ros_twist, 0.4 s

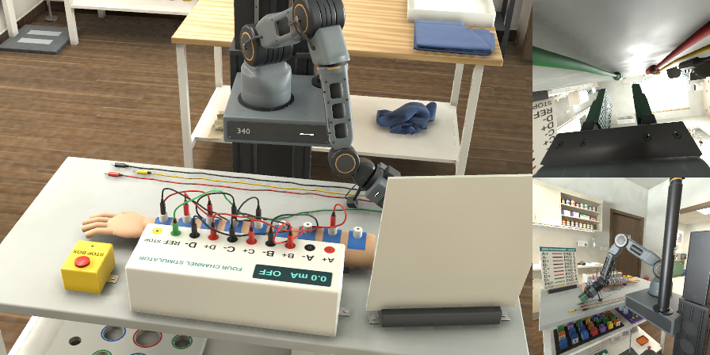R 422 378 42, 7 84 -53, -100 9 0, 34. Base. Camera 1871 183 1035, -83 -8 -54, -10 99 0

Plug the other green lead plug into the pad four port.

twist: {linear: {x: -0.001, y: 0.002, z: -0.044}, angular: {x: 0.00, y: 0.00, z: -0.04}}
gripper: {position: 0.018}
cmd_vel: {linear: {x: 0.000, y: 0.000}, angular: {z: 0.000}}
